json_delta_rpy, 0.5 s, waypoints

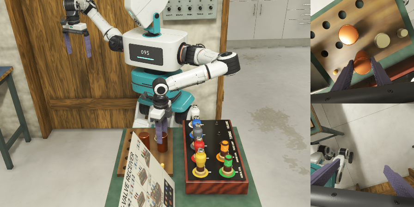R 255 -359 1145, 0 0 -100, 0 -100 0, 128. L 437 246 893, 0 0 -100, -99 -10 0, 48. Base. Camera 1426 815 1724, -74 -45 -50, -49 87 -5

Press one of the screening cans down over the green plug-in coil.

{"right": {"position": {"x": -0.3, "y": -0.1, "z": 0.1}}, "left": {"position": {"x": 1.4, "y": 4.8, "z": 103.0}, "rotation": {"roll": 0.0, "pitch": -0.1, "yaw": 0.0}, "grip": 0.30}}
